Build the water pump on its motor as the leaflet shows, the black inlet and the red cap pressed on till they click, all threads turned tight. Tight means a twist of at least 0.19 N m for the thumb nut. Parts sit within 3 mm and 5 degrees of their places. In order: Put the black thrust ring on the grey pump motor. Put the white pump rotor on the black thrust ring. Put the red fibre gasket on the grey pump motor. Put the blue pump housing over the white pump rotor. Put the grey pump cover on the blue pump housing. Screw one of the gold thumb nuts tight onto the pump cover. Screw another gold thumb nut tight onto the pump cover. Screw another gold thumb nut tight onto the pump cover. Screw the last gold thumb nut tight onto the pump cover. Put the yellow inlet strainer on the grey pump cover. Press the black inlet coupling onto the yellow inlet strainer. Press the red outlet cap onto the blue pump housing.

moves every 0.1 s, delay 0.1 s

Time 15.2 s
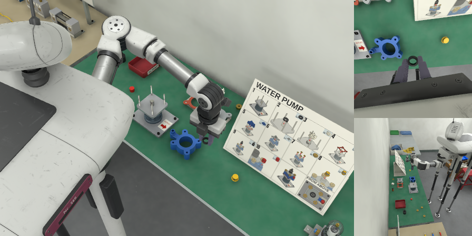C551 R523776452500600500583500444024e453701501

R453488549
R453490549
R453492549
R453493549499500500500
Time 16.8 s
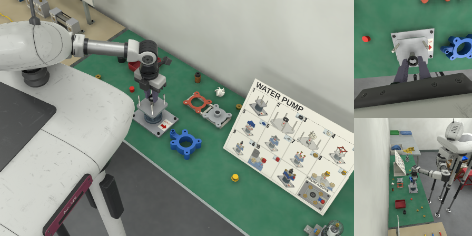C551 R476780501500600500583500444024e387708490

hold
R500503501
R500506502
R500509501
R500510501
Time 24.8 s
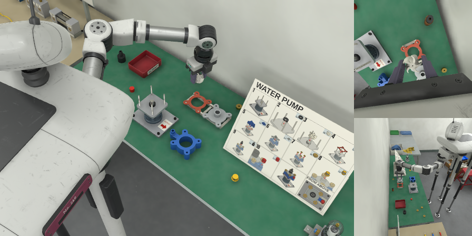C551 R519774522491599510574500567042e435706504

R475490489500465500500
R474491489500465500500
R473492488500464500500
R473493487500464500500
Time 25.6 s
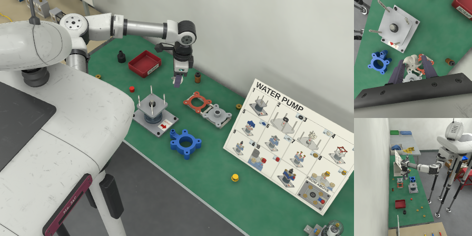C551 R497768512486599498485500599042e416698500

R470497485500465500500
R468499483500465500500
R467501483500465500500e461504487
R467504484500469500500e462510487
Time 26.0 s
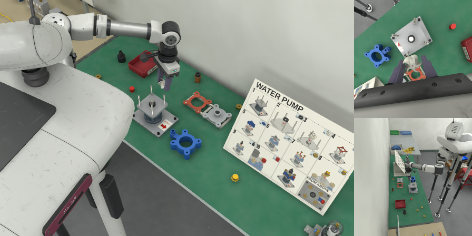C551 R484768506489599492440500580042e403695495

R471507486500474500500e468509488
R482512491500483501500
R492517495500491501500
R498523498
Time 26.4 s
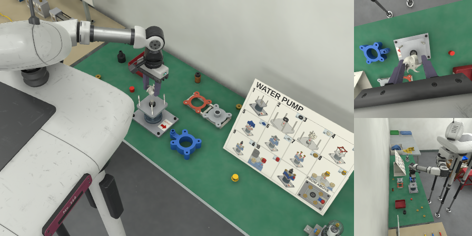C551 R476772502491599489421500561042e394698492

R499523500
R500515500
R500506500
hold
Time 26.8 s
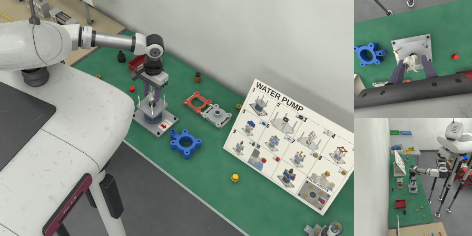C551 R476778502491599489421500561042e394701493

hold
R500503501500499500500
R500506501
R500508500500499499500
R500509499
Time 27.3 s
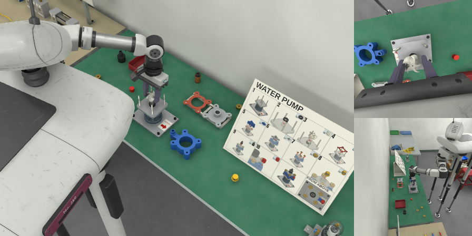C551 R476780502491599489420500560042e394702493

R500510500
R500511500
R500509500
R500507500
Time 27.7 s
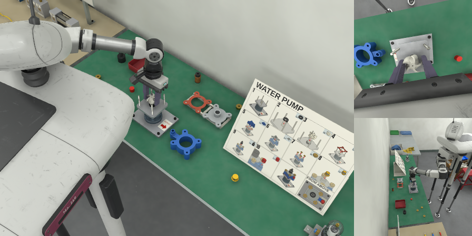C551 R476784502492599489420500560042e394704494

hold
hold
hold
R500500500500500500510
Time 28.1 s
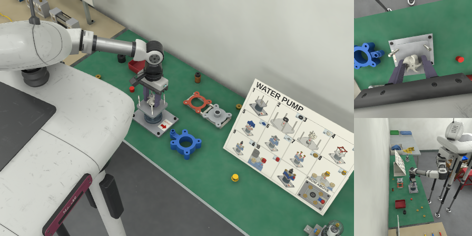C551 R476785502492599489420500560042e394704494

hold
hold
hold
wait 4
R500489500
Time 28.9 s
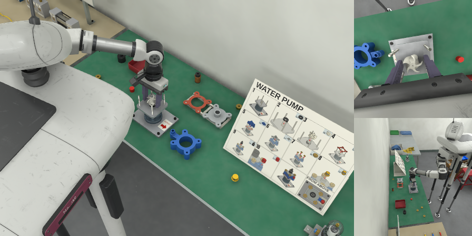C551 R476785502492599489420500560052e394704494

R500478501
R500469501
R501469500500500500540
R506475502500504500500
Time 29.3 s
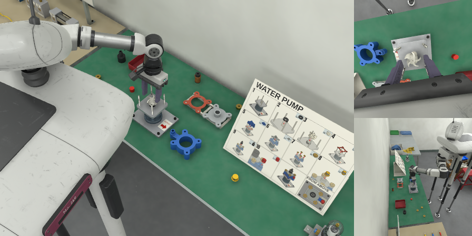C551 R476775502492599489420500560052e393699492

R513484504500508500500
R525491509501516500500
R534495512501523499500
R539498514501529498500
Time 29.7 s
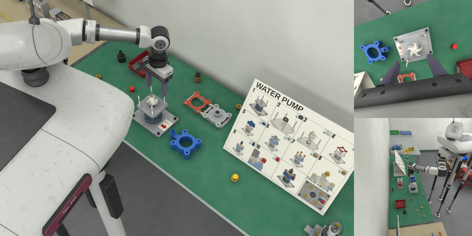C551 R485770505491599492434500575082e401698496

R539501515501532498500
R538503514501533497500
R537505514501533497500
R535508514501533497500
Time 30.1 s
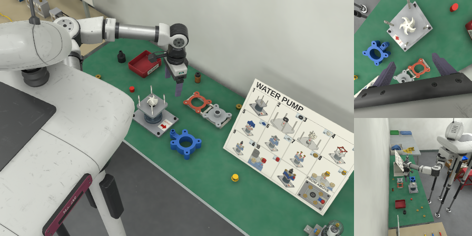C551 R500771511492600497473500596092e415702501

R533511515501534497500
R532515515500534497500
R530518515499533497500
R528524514499533497500
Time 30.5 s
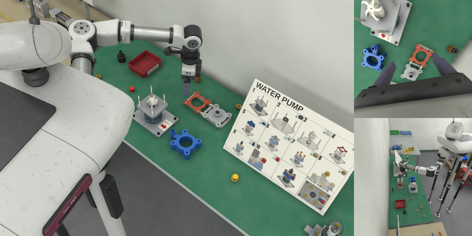C551 R511775516494600500513500599092e424707504

R524530512499533497500
R518536508499532497500
R513538505499528497500
R507533503499521498500
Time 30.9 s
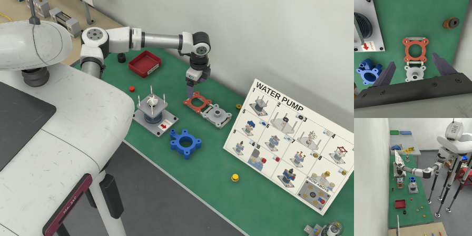C551 R521789520499600500558500581092e433718506

R504524501499514499500
R501513500500507500500
hold
hold
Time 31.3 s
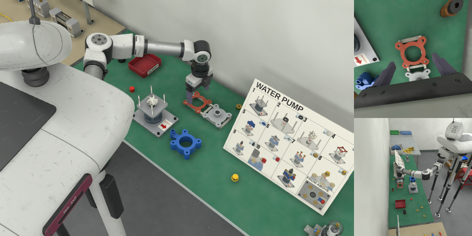C551 R522796521499600500568500573092e434722506

hold
hold
R500508500
R500516500
R500522500
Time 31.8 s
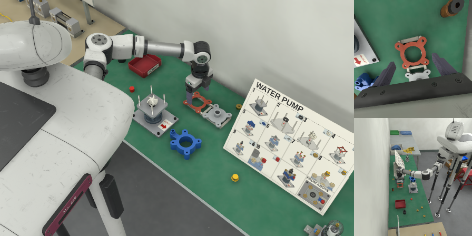C551 R522799521500600500568500573092e434723506

R500521500500501499500
R500517500
R499513500
R500508500
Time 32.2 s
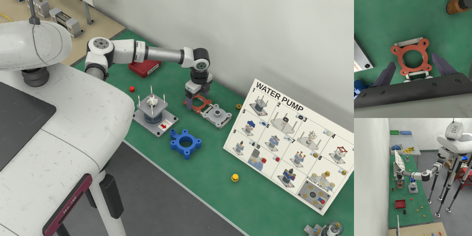C551 R522806521500600500569500573092e434727506

hold
hold
hold
R500500500500500500478
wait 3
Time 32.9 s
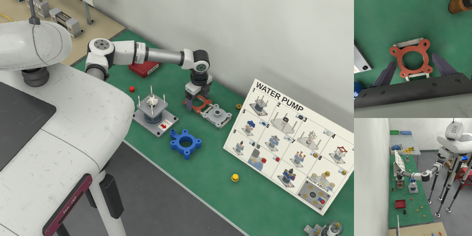C551 R522807521500600500569500573085e434727506

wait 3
R500500500500500500494
hold
hold
R499488500
R498474500
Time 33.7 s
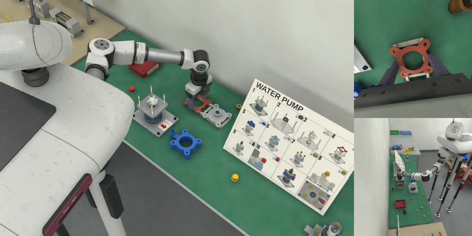C551 R522807521500600500569500573075e434727506

R492457498
R486448495500499500500e482476499
R477441493
R469442490499498500500
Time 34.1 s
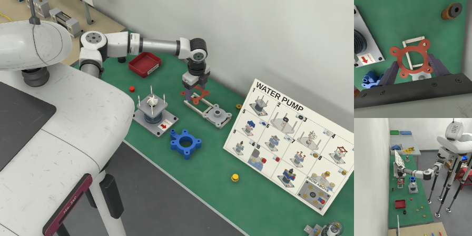C551 R517786519501600501568499573075e427717505

R459449486
R452459483499498501500
R445473479
R441485476499498501500
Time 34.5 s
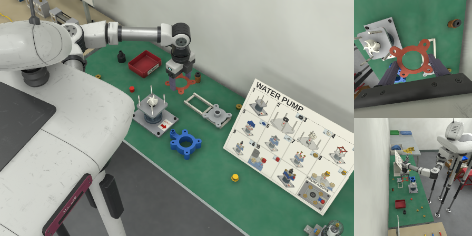C551 R498769512500600501567499575075e408707500

R443497474
R450504476499499500500
R465510482
R479512489
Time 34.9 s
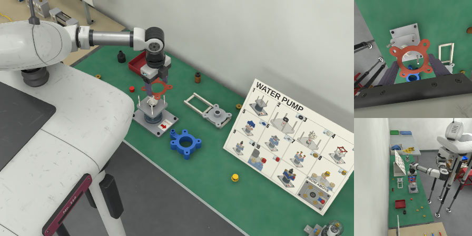C551 R479770503500600500565500576075e389706491

R491510495
hold
hold
hold
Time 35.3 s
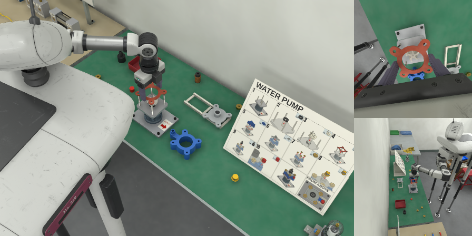C551 R476772502500600500566500576075e387707490

R501503499
R501506499
R500508499
R500510500
R500516500
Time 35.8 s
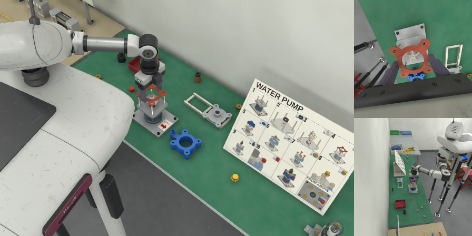C551 R477775502500600500566500576075e387708490

R500523500
R500528500
R500529499
R500522499
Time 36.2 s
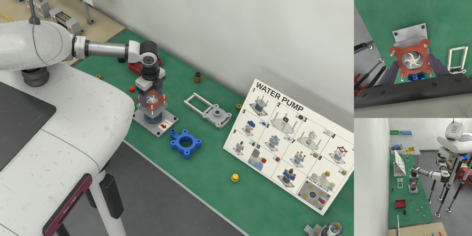C551 R476784502500600499565501576075e387713492

R500513500
R500505500
R500502500
hold
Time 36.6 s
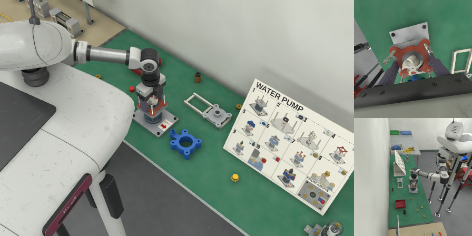C551 R477789502500600500565500576075e387715492

hold
R500501500500500500511
hold
hold
hold
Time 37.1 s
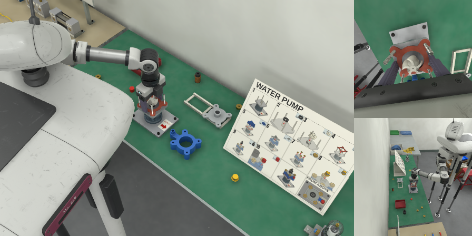C551 R477789502501600500565499576075e387715492

hold
hold
hold
hold
R500489501
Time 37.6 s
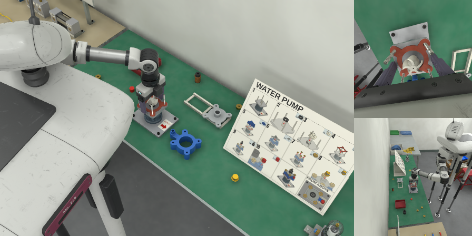C551 R477789502501600500565499576086e387715492

R500476501
R500464500e500485497
R500461499500500501506
R503468498
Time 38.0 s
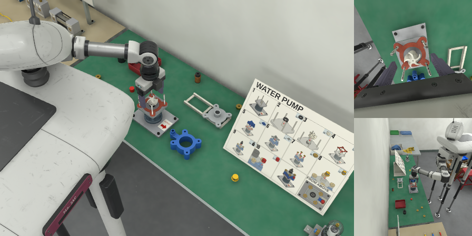C551 R477779502500600500565500576086e387711491

R507478494
R518488482
R529494470
R539503459
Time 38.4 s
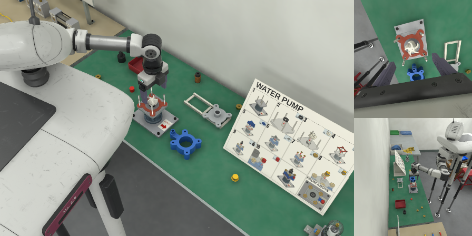C551 R483770495500600500565500576092e393705493

R543512454
R543523452
R539532455
R535538460500500499500
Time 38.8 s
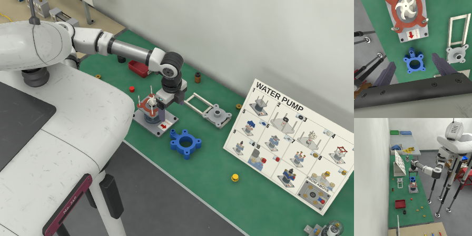C551 R499778477499600500565500576092e414707502

R531539467
R522533477
R513525487
R505513495
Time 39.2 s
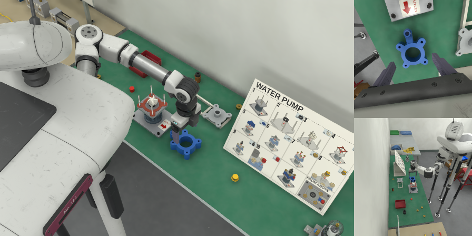C551 R509792467500600500565500576092e429714505

hold
hold
hold
R499513501
R498526501
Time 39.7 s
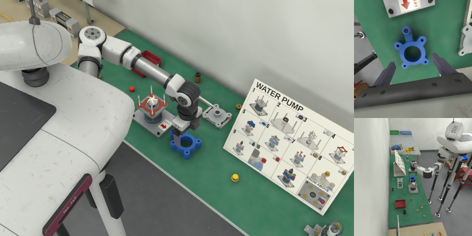C551 R509793467500600500565500576092e430715505

R498535500
R499533500
R499524500
R500512500
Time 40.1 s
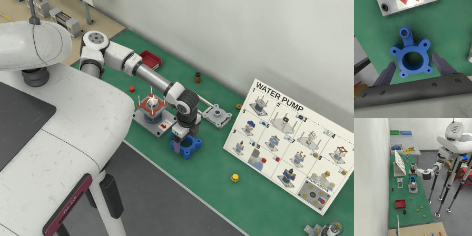C551 R509806467500600500565500576092e431722506

R500503500
hold
R500500500500500500480
hold
hold
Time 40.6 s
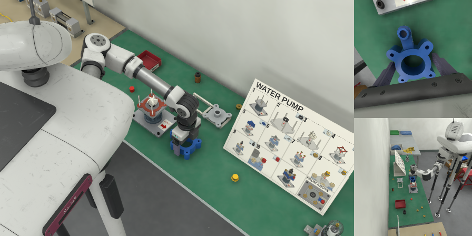C551 R509808467500600500565500576092e431722506

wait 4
R500500500500500500496
hold
hold
R500493500
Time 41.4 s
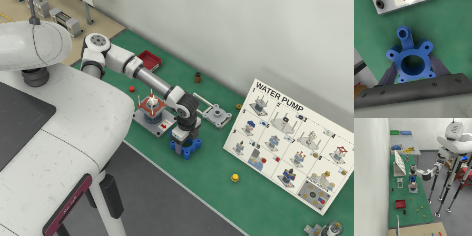C551 R509808467500600500565500576075e431722506

R500485501500498500500
R499478502500491500500
R498475504500482500500
R497472507500474500500e489490498
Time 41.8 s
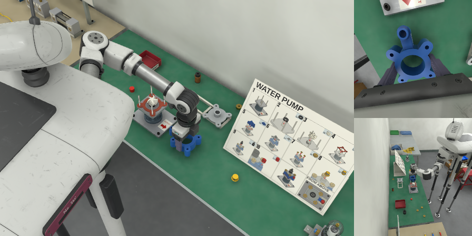C551 R508800468500600500556500583075e429718506

R496470510500469500500e485489498
R494471512500466500500
R493472513501465500500
R492475512501465500500
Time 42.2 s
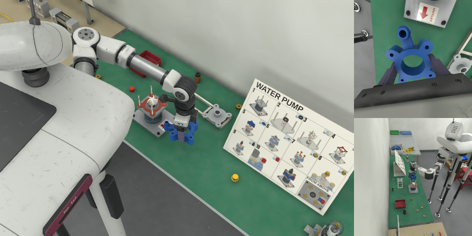C551 R506789472500600500514500599075e423713505

R492476512500465500500
R491477512500465500500
R491478511500465500500
R490478510500465500500
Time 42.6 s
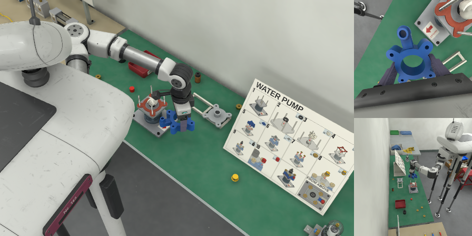C551 R503780476500600500472500596075e418709503

R490479510500465500500
R489480511500464501500
R489481511500465501500
R487481511500465500500
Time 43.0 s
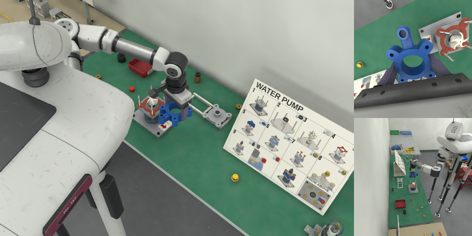C551 R498771481500600500426500567075e410701500

R486482510501465500500e482488491
R485483511501465500500e482488490
R485484512500465500500e482486488
R483485514500465500500e481487487
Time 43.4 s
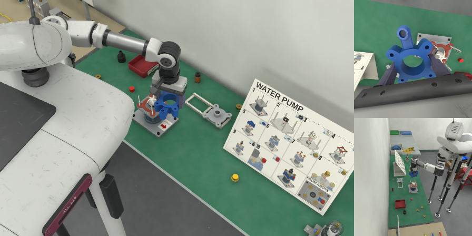C551 R493765485500600500403500524075e403696495

R482487514500465500500e480503492
R481491515500465500500e479505492
R480496518500465500500e480501490
R479501520500465501500e481495488
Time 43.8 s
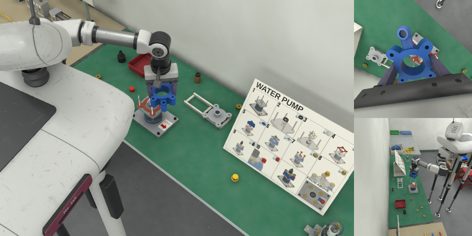C551 R486761490500600500402500482075e396696493

R479506521500465501500
R481513521500467500500
R485518520501470500500
R490518514501476500500
